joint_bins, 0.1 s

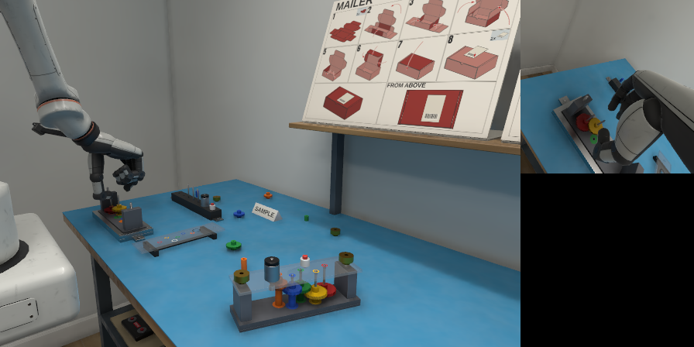R joints -57 15 133 -109 26 121, 405 399 73, 9 1 -100, 90 42 9, 25, tips 23 34 155, 23 99 156, 9 61 105, -14 57 94, -31 56 84. Torso joints 528. Base. Camera 93 -605 361, 61 76 -23, 78 -62 -1

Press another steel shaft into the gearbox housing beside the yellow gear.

128 128 128 128 128 128 46 128 128 128 128 128 128 128 128 128 128 128 128 128 128 128 128 128 128 128
